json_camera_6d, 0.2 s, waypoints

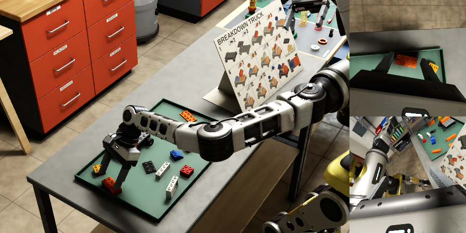R 418 -303 1687, -38 87 -32, -70 -5 71, 110. L -192 182 1532, -39 87 29, -62 -48 62, 71. Base. Camera 1989, -1 -78 -62
{"right": {"position": [0.418, -0.303, 1.687], "rotation": [-0.603, -0.492, -0.628, -0.702, -0.046, 0.710], "gripper": 0.110}, "left": {"position": [-0.192, 0.182, 1.532], "rotation": [-0.676, -0.061, -0.734, -0.625, -0.481, 0.615], "gripper": 0.071}, "base": [0.000, 0.000, 0.000]}

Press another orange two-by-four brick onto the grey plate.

{"right": {"position": [0.418, -0.303, 1.687], "rotation": [-0.603, -0.492, -0.628, -0.702, -0.046, 0.710], "gripper": 0.110}, "left": {"position": [-0.192, 0.183, 1.533], "rotation": [-0.676, -0.061, -0.734, -0.625, -0.481, 0.615], "gripper": 0.071}, "base": [0.000, 0.000, 0.000]}
